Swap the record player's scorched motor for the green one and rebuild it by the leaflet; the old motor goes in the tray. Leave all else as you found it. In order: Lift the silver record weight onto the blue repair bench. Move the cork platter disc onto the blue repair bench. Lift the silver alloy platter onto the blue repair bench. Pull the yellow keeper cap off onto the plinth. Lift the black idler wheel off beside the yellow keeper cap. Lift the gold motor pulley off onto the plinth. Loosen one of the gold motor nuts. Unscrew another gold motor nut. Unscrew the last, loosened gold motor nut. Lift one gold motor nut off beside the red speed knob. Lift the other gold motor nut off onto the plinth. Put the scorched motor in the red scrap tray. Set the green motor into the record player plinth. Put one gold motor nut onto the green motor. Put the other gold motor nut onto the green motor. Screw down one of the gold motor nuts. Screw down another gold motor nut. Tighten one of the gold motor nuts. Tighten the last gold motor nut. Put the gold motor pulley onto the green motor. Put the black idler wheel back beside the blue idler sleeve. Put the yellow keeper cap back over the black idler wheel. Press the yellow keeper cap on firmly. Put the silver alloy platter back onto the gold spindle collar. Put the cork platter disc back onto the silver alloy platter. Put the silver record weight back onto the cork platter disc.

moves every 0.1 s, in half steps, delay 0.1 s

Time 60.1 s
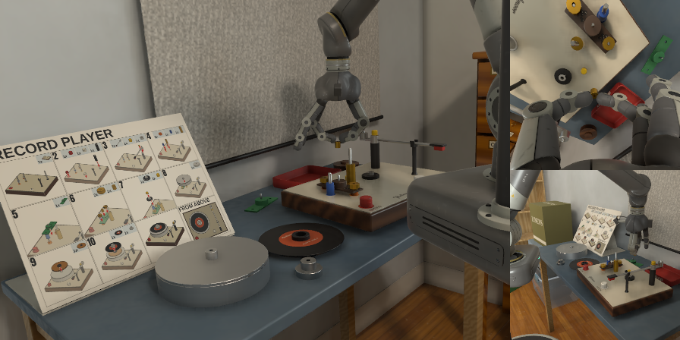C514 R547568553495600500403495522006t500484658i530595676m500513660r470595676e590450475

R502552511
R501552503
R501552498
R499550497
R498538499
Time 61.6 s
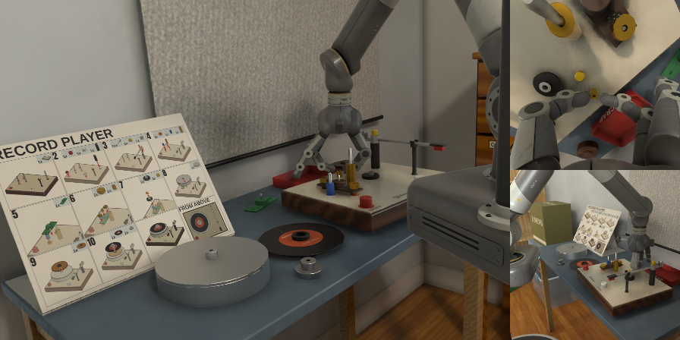C514 R547585554495600501403495522017t500478658i530613667m500519660r470616664e588456483

R500480500i500511491r500511492
R500460500i500509492r500506495
R501438498i500506495
R501424496t500496500m500504500r500502498
R502422482500496500500t500494500m500506500r500504497
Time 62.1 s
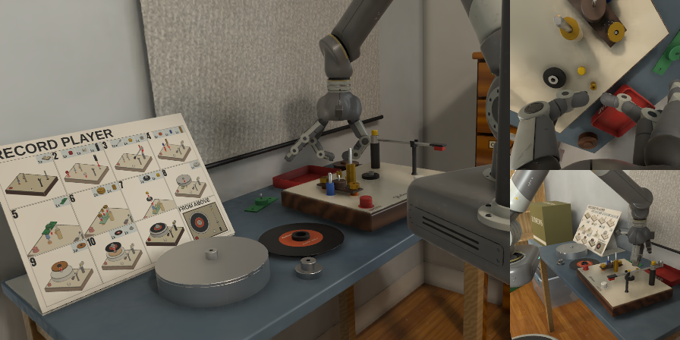C514 R547572553494600502403494522019t500478658i530625657m500520660r470622660e590451477

R501432460498492499500m500506500
R501454430499484497500r500502498
R503476408499476497500
R503486395499472497500
R505492396498472499500
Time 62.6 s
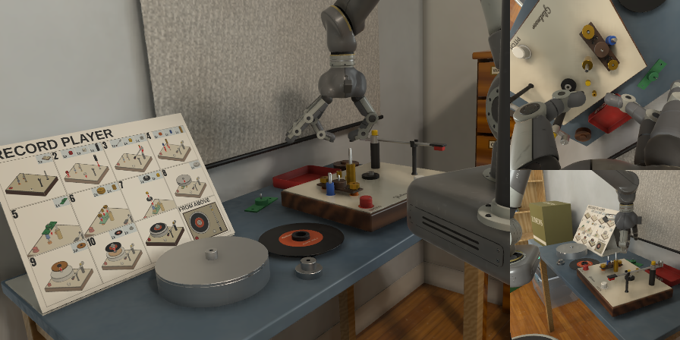C514 R548560530496600501400496501030t500473658i530625657m500526660r470625657e593442458

R504500404498474499500
R503508414498476499500
R502530441498484499500
R501550468
R500562489
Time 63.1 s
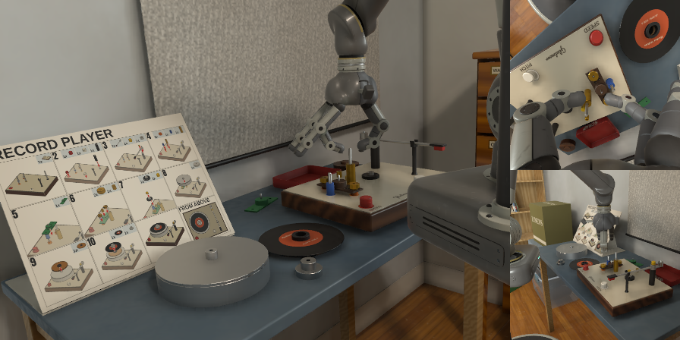C514 R549566514496600500401496487030t500473658i530625657m500526660r470625657e594438447

R501562498
R500554500
R500542500
R501524498
hold
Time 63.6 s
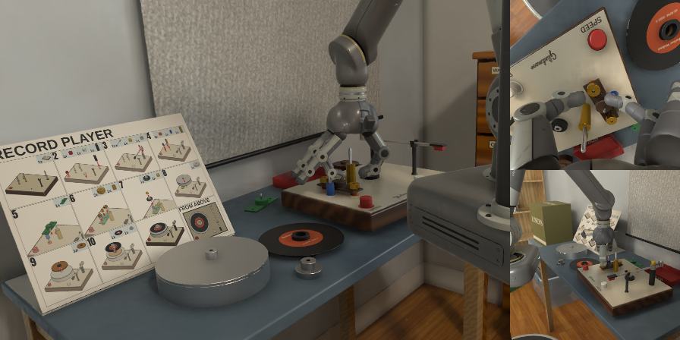C514 R548579514496600499401496487030t500473658i530625657m500526660r470625657e592441456

hold
hold
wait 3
R501498503
hold
hold
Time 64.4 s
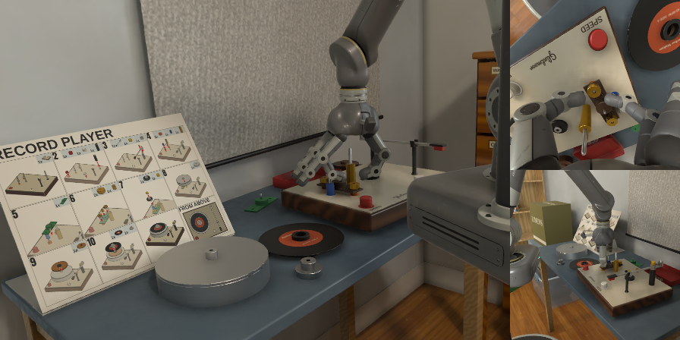C514 R549579514496600500401496487030t500473658i530625657m500526660r470625657e592441456

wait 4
R499508497
R499516497
R499518497
R501516498t500506500m500495500
R500510500t500507500
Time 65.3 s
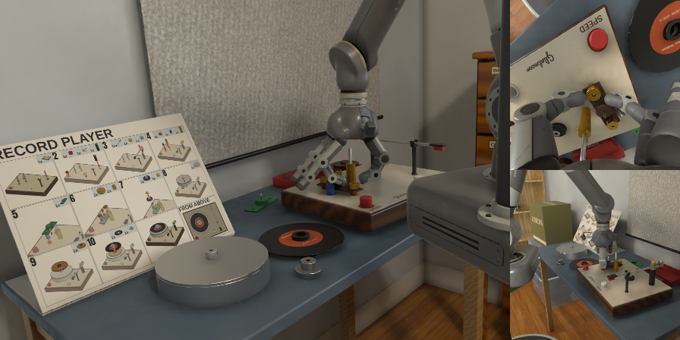C514 R548583513496600499401496487028t500473658i530625657m500525660r470625657e591442459

R500504500m500495500
Rt500499500m500495500
Rm500499499
Rt500507496i500496503m500487493r500496503
Rt500516491i500493506m500476485r500493506
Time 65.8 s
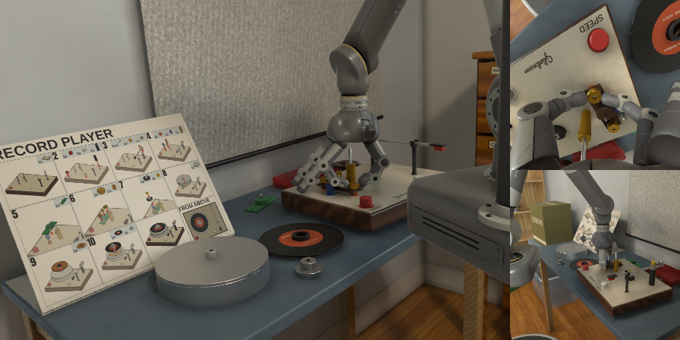C514 R548583513496600500401496487022t500475658i530625657m500520660r470625657e591442459

Rt500522487i500493506m500470479r500493506
Rt500521488i500492506m500471481r500492506
Rt500522487i500492506m500469480r500492506
Ri500492506r500492506
Ri500492505r500492505
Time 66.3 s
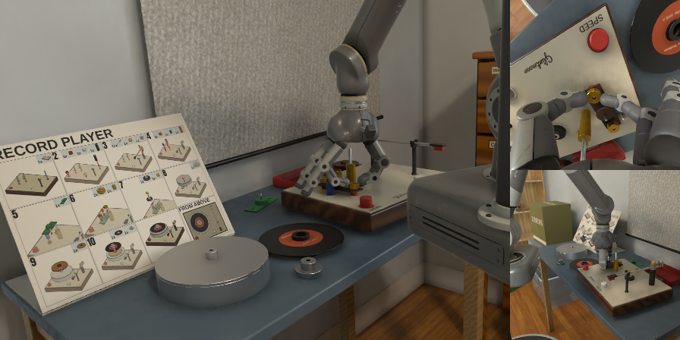C514 R549583513496600500401496487019t500477658i530613666m500518659r470613666e591442459

Ri500492505r500492505
R500502500500498500500i500492505r500492505
R500502500500494500500i500492505r500492505
R500502500500486500500
R500502500500478500500
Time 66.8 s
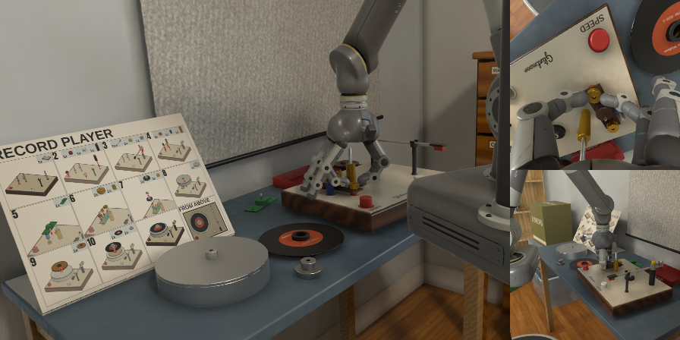C514 R549583513496600499401496484019t500477658i530601674m500518659r470601674e591442459

R500502500500470500500
R500502500500466500500
R500502500500466500500
R500502500500466500500
R500502500500466500500
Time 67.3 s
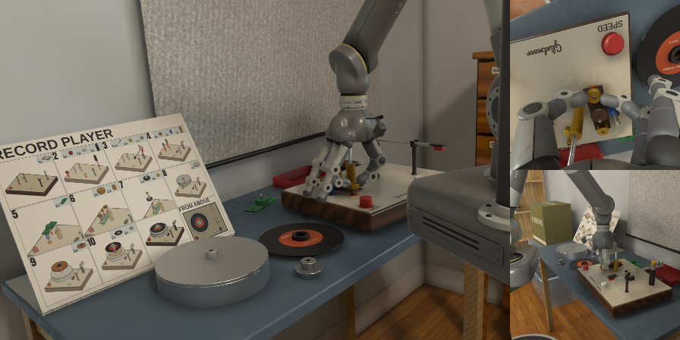C514 R549583513496600498410496456018t500477658i530599675m500518659r470599675e593442460

R500502500500468500500
R500502500500468500500
R500502500500466500500
R500502500500466500500
R500502500500466500500
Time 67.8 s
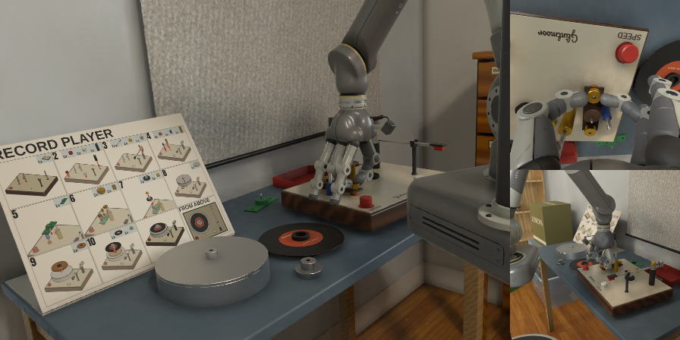C514 R549583513497600497428496431018t500477658i530599675m500518659r470599675e594443462

R500502500500468500500
R500502500500476500500
R500502500501482498500t500517491m500475486
Rt500506497m500491496
Rt500499500m500500501
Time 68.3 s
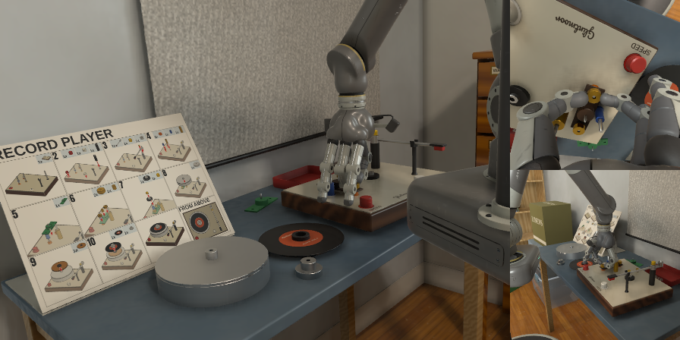C514 R549583513498600497446496416018t500477658i530599675m500518659r470599675e595443462

R500502500t500498500m500502500
Rt500496500m500503500
Rt500495500m500504500
Rt500495500i500512492m500506500r500513492
Rt500498500i500515491m500504500r500519488
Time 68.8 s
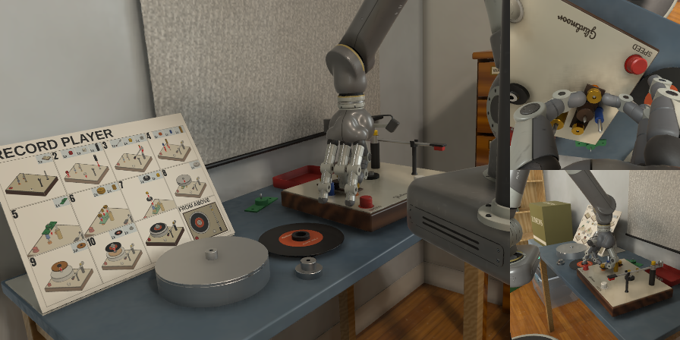C514 R549583513498600497446496416028t500472658i530601674m500523660r470601674e595443463

Ri500516489r500518487
Rt500501500i500514489r500511491
Ri500511491r500505496
R500496500r500510491
R500480500i500504497r500509492
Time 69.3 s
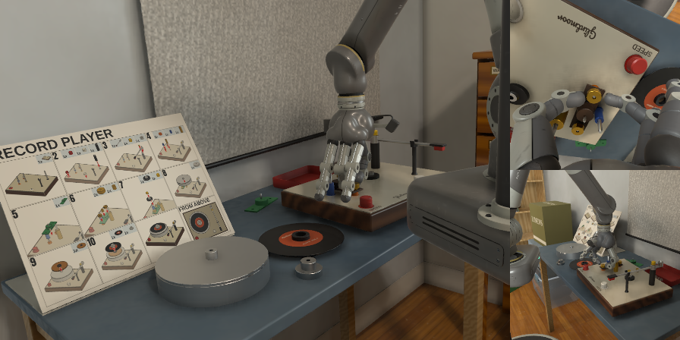C514 R549583513498600497446496416030t500472658i530623658m500526660r470619662e595443462

R500460500r500505496
R500438500r500505496
R499424502r500503497
R493418508
R486424516498502499500r500502498
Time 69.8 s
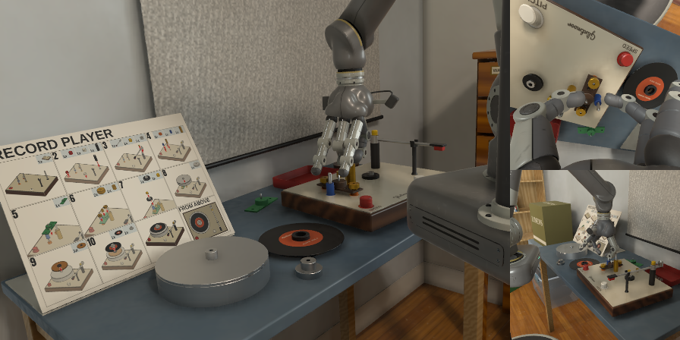C514 R548566514498600497446497416030t500472658i530625657m500526660r470622659e596439450

R484446522498514499500
R486470523500528500500
R484484522500536500500
R481488525500536500500
R479494529500536500500
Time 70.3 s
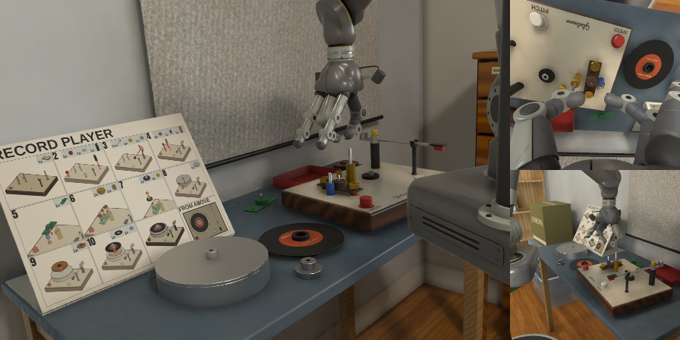C514 R543556520497600498427496432030t500472658i530625657m500526660r470623659e595439451

R479498529500536500500
R477504528499536502500
R478508526499534502500
R482512521500534500500e496510528
R484518520502532501500
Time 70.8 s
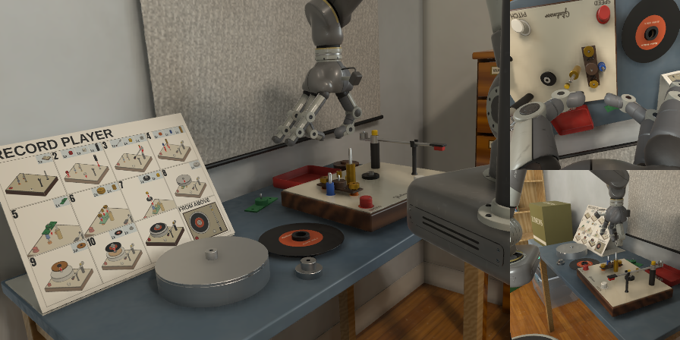C514 R537558528496600498407496464030t500472658i530625657m500526660r470623659e593442459

R486532521502520501500
R487546519500508500500
R490558511
R496562505
R500562500
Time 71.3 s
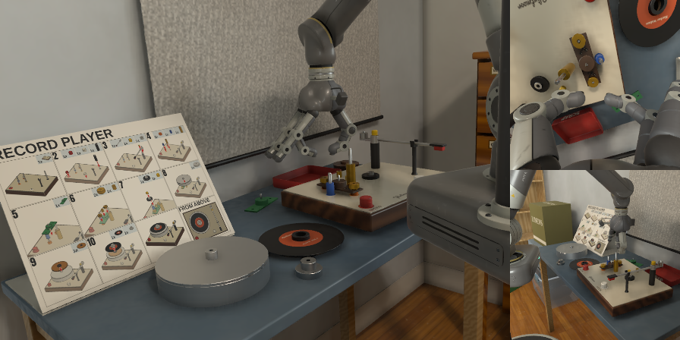C514 R535571531497600498405496470030t500472658i530625657m500526660r470623659e590447470

R500562500502500501500
R501550498
R501536498t500504500m500496500r500502498
R500520500t500505500m500495500
hold
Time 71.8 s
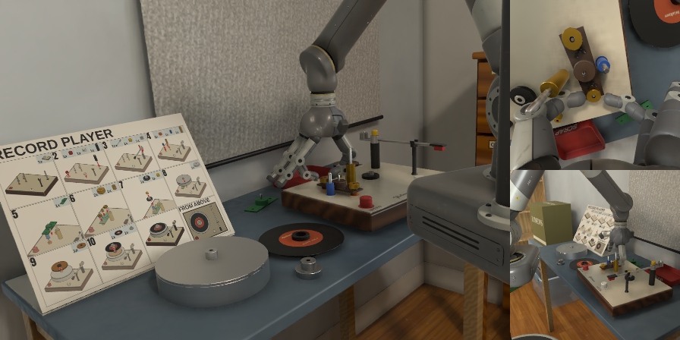C514 R535583531496600499405496470025t500474658i530625657m500523660r470622659e588451476

Rt500499500m500495500
R500500500t500498500m500495500
Rm500495500
Rt500508497i500498501m500489495r500501499
Rt500516492i500495504m500478486r500497502
Rt500522488i500493506m500470478r500494505
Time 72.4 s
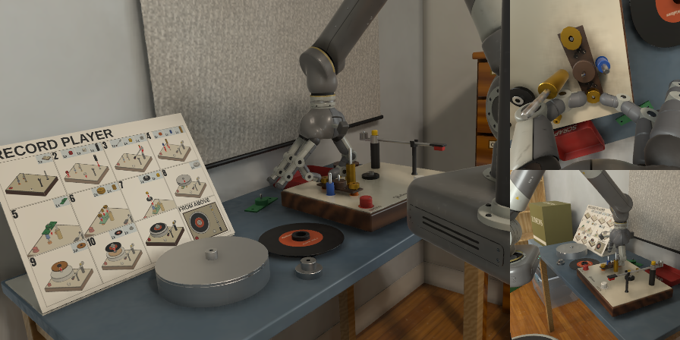C514 R535583531496600499405496470018t500476657i530621660m500518659r470618663e588451476

Ri500492506r500493506
Rt500522488i500492506m500468478r500494504
Ri500492506r500495503
Ri500492505r500495503
Ri500492505r500493504
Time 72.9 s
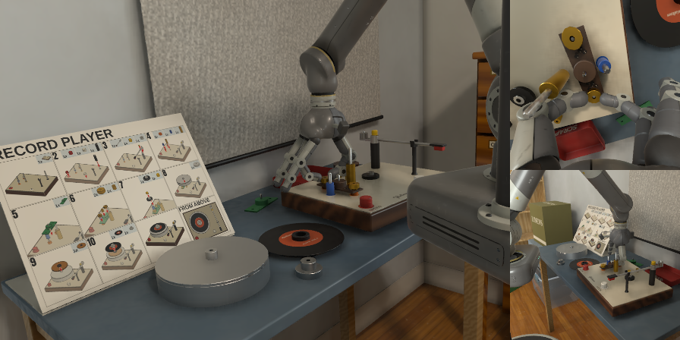C514 R535583531496600499405496470018t500477658i530608669m500518660r470608670e588451476

R500502500500494500500i500492505r500492504
R500502500500486500500i500492505r500493504
R500502500500478500500i500493504r500494503
R500502500499470502500i500496502r500494503
R500502500499466502500
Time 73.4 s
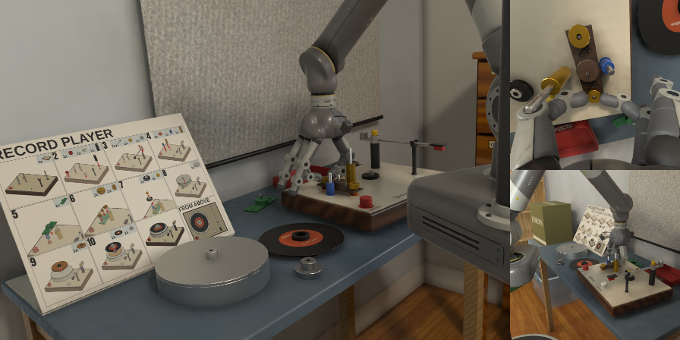C514 R535583531496600498412496452018t500477658i530599675m500518660r470598675e590451476

R500502500500466500500i500498501r500496501
R500502500500466500500
R500502500500466500500
R500502500500466500500
R500502500500466500500
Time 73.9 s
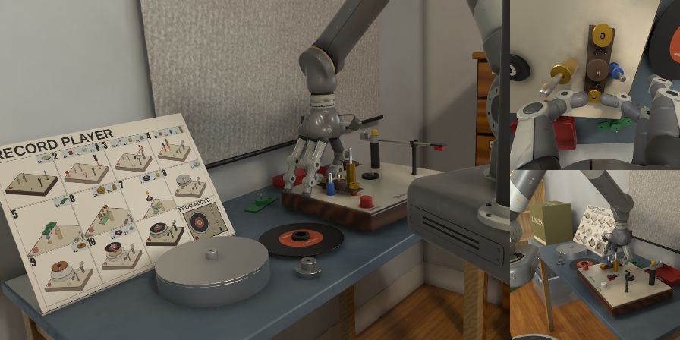C514 R535583531497600498430496429018t500477658i530597676m500518660r470594676e591452478

R500502500500468500500
R500502500500466500500
R500502500498466499500
R500502500498470499500
R500502500500476500500
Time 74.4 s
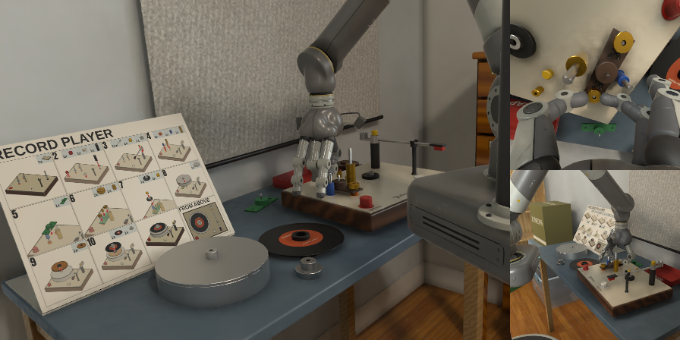C514 R535583531499600496454496411018t500477658i530597676m500518660r470594676e593453480

R500502500500482500500t500516491m500474484
Rt500506497m500490495
R500500500t500499500m500501500
Rt500498500m500502500
Rt500496500m500503500
Rt500495500m500504500
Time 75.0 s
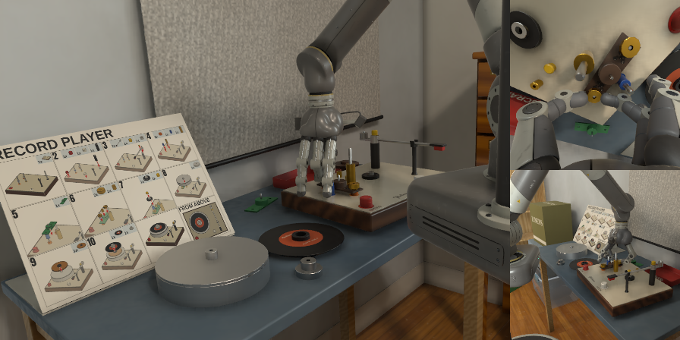C514 R535583531499600496461496408021t500476658i530597676m500520660r470594676e594453481

Rt500495500i500513492m500506500r500514493
Rt500498500i500516490r500520489
Ri500516490m500502500
Ri500515489r500514490
Ri500512491r500511492
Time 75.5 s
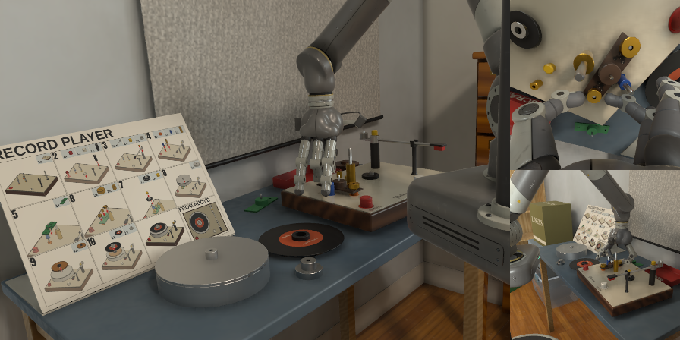C514 R535583531499600496461496408031t500472657i530616664m500526660r470614665e594453481

R500496500i500508493r500509493
R500480500t500501500r500506495
R496462501t500496500i500501499m500504500
R487454502499506502500t500490504i500503497m500513506
R482456502499516502500t500486512i500503497m500520518
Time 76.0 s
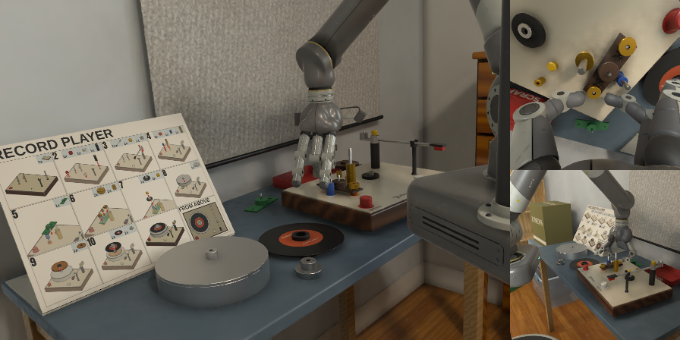C514 R534577531499600497461496408034t500470658i530621661m500528660r470624657e594451477

R484470503500526500500t500476517i500505496m500521515
R487484502500534500500t500474513m500525509
R489492502500536500500t500472507i500505496m500526503
R489492502500536500500t500469502i500504497m500528501
R487492500500536500500t500469500i500502498m500527500
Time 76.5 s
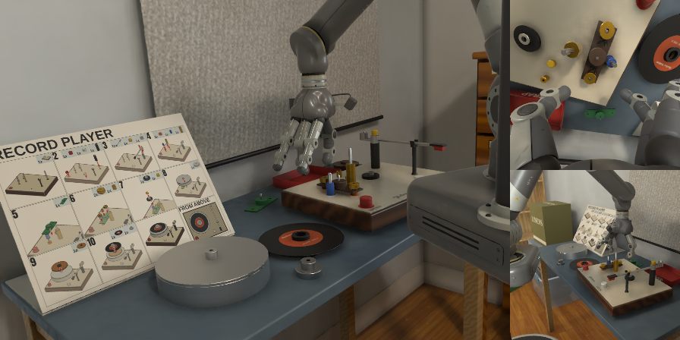C514 R530571532497600497437496423108t500435676i530624658m500566679r470625657e591450475

R485492501500536500500t500477499m500520499
R484492503500536500500
R483492505500536500500m500503500
R483494505500536500500
R486494504500536500500
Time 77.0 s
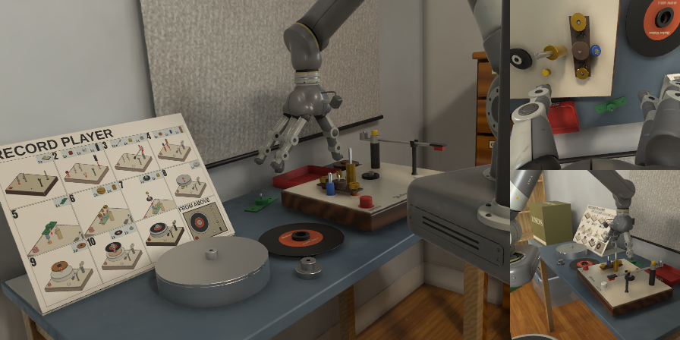C514 R525569533496600498412496453152t500408676i530623659m500591678r470625657e588449473

R486494504499536502500
R489492507499536502500
R490492509500536500500
R490494509500536500500
R492494510500536500500
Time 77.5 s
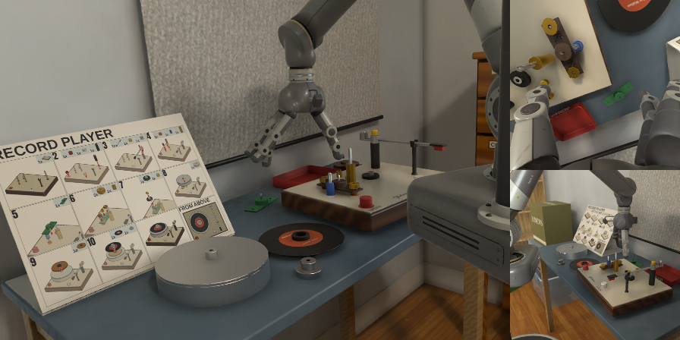C514 R522567534496600499402496483152t500407676i530623659m500591678r470625657e585449473

R496494511500536500500
R496494511500536500500
R497492514502534501500
R498492516502536501500
R499492515500536500500
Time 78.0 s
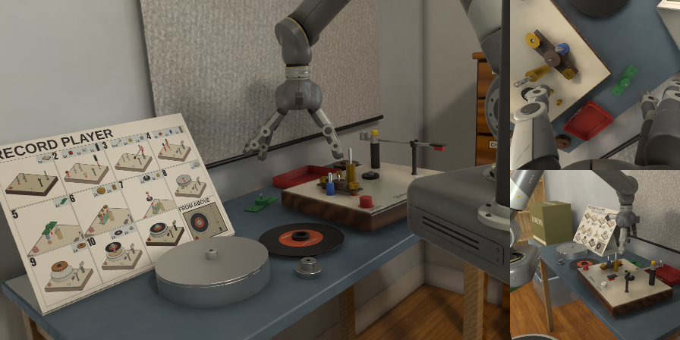C514 R521565538495600501402495518152t500407676i530623659m500591678r470625657e582450472

R501494515500536500500
R502494518500536500500
R503496516499536502500
R504498514500536500500
R504498514502536501500
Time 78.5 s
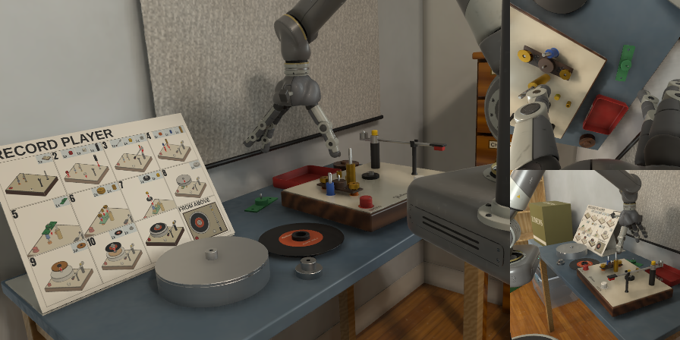C514 R522564542496600502414495552152t500407676i530623659m500591678r470625657e580450472

R502500511502534501500
R503502510500534500500
R502506511500534500500
R501520515500526500500
R504534518500514500500
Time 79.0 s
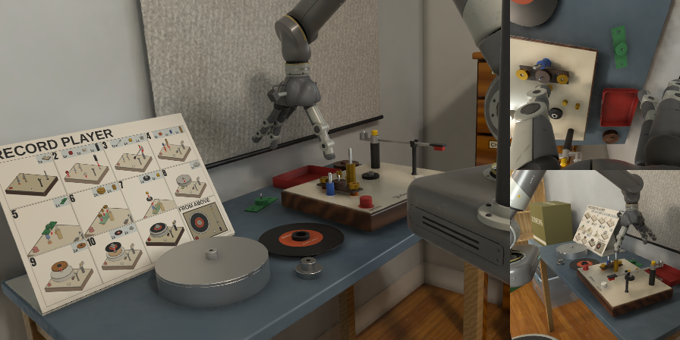C514 R522566546497600504437495578152t500407676i530623659m500591678r470625657e578452473

R504542514
R502538505
R502524501
hold
R500500500
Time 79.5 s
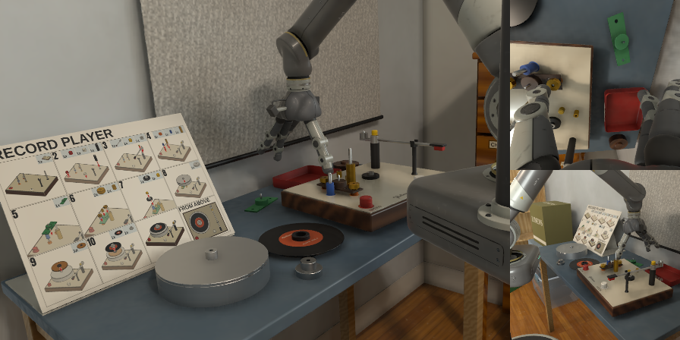C514 R523573548497600504439495579152t500407676i530623659m500591678r470625657e576454477

hold
hold
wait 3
R501520498
R503536499
R507526511500502500500
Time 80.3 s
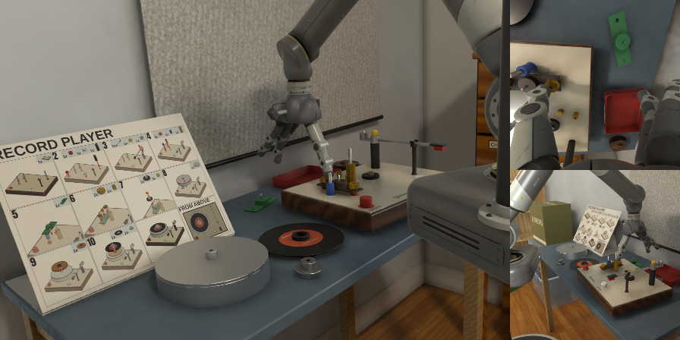C514 R523576548497600504439495579152t500406675i530623659m500590678r470625657e576455478

R510514527
R496508535t500503502
R477504530
R469502504t500507504
R473502475t500509505
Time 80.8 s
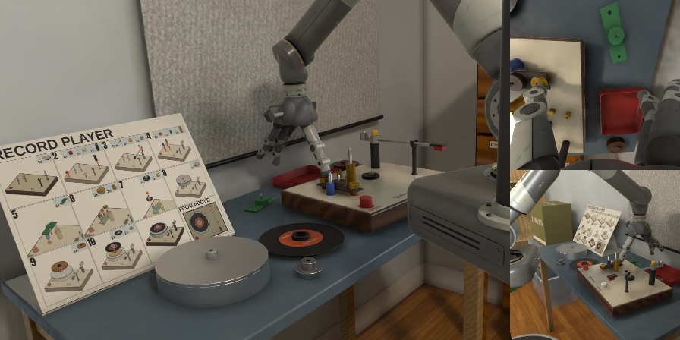C514 R519577552498600502439497579152t500403674i530623659m500590678r470625657e573459482

R491504459t500510505
R512510455t500509504
R527514471t500508503
R534516495
R525512526t500504501
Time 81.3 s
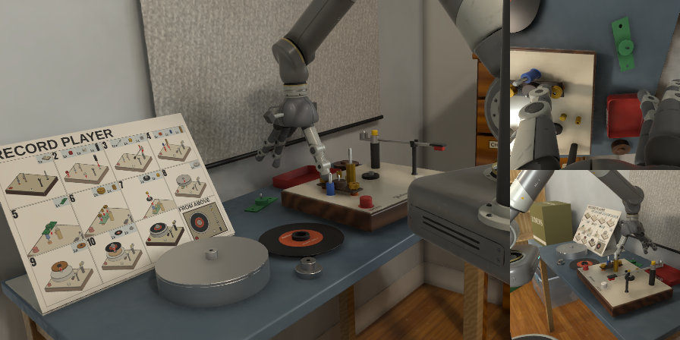C514 R523577545499600502439498580152t500407676i530623659m500590678r470625657e575455478

R512504549t500506502
R488500551
R466500535t500511504
R463502504t500512505
R471504475
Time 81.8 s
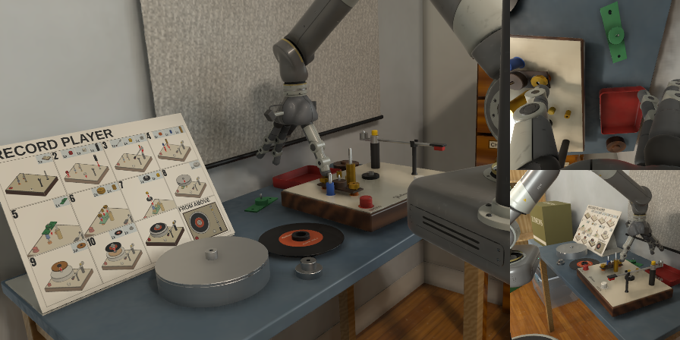C514 R520577553499600502439497579152t500407675i530623659m500590678r470625657e573459482

R490506456
R511512451
R528516470t500503501
R536518496t500501501
R525516526t500500501
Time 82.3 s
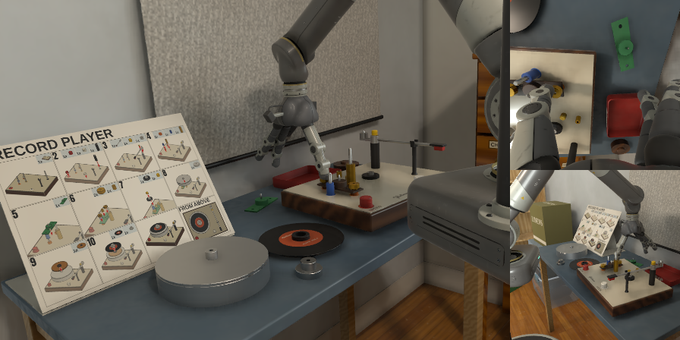C514 R523576545499600502439498579152t500412677i530623659m500590678r470625657e575455478

R512512544t500500501
R488506547t500503501
R472502532
R465502503t500508503
R473504475
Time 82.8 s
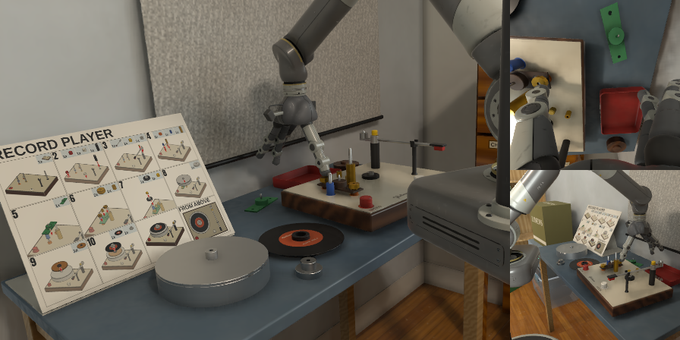C514 R520576553499600502439498579152t500406675i530623659m500590678r470625657e573459482

R491506459t500507503
R510510453
R527514471
R535516497t500502501
R526512528
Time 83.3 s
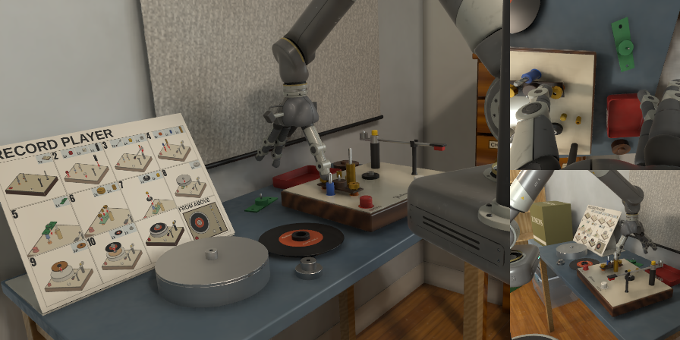C514 R523577545499600502439498580152t500407676i530623659m500590678r470625657e575455478

R511504548t500504502
R485500548
R467500533t500510505
R463500504t500511505
R470504477t500511505
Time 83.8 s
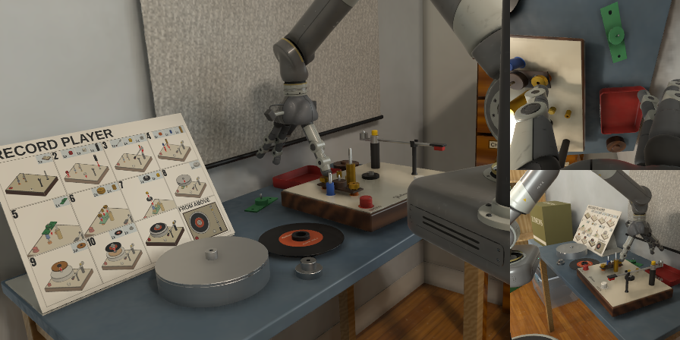C514 R520576553499600502439497579152t500405675i530623659m500590678r470625657e573459482

R489506458t500510504
R510512453
R527514471
R534516495
R525514526t500502501e522500510
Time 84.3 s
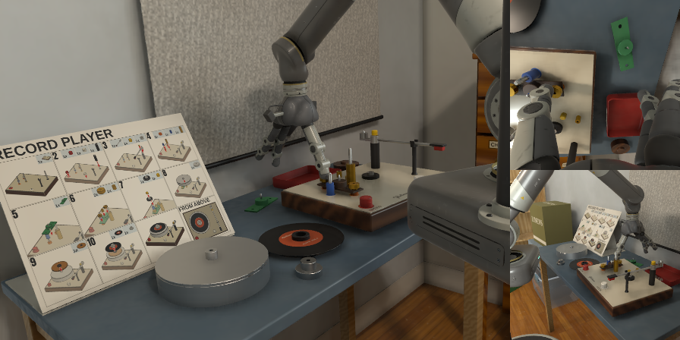C514 R523576545499600502439498579152t500411677i530623659m500590678r470625657e575455477

R512512544t500502501
R490508547t500502501
R472504532
R467504503
R474504478t500506503
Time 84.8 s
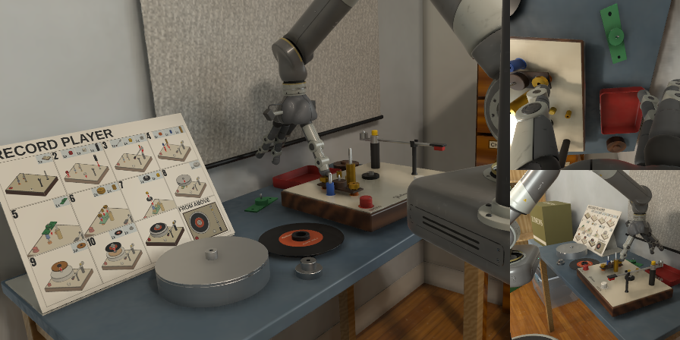C514 R520576553499600502439498579152t500406675i530623659m500590678r470625657e573459483

R491506459
R510510453t500505502
R527514471
R535516497
R527514526t500501500
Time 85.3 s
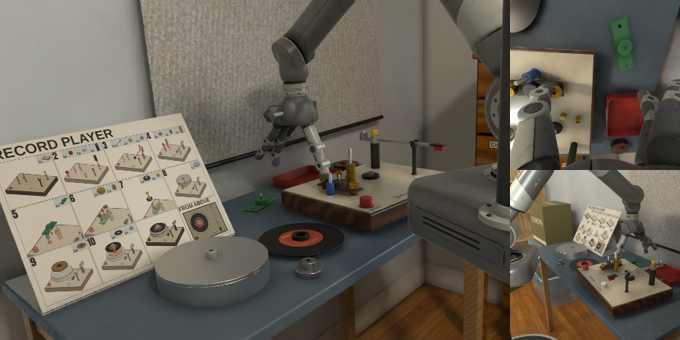C514 R523576545499600502439498580152t500408676i530623659m500590678r470625657e576455478

R509506546
R485500548
R469500534t500509504
R464502504t500510505
R473502475t500510505
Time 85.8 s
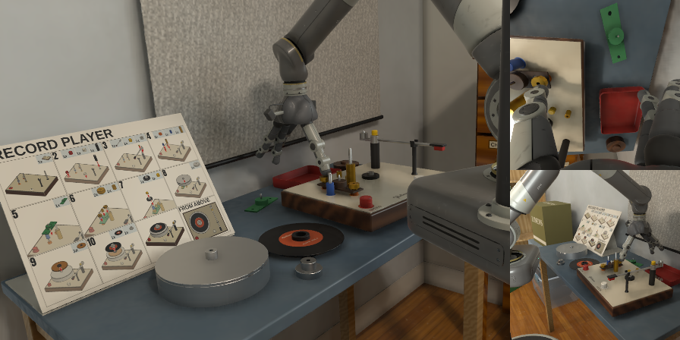C514 R520576553498600502439497579152t500405675i530623659m500590678r470625657e573459482

R491506459
R512512455t500507503
R523514478
R524516504
R517516512t500502501
